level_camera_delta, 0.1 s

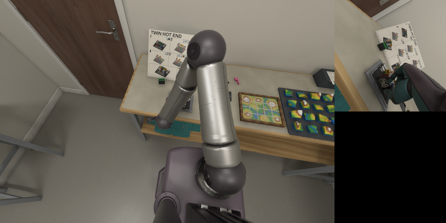R 50 727 426, 44 85 30, -13 -27 96, 9, tips 15 31 124, 15 65 126, 7 44 74, -10 40 66, -21 39 60. Base. Camera 792, 0 88 47, 100 0 0

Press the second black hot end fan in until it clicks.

R501510499497500500498t500500500i501495499m500500499r500501500l499500499 B500500500
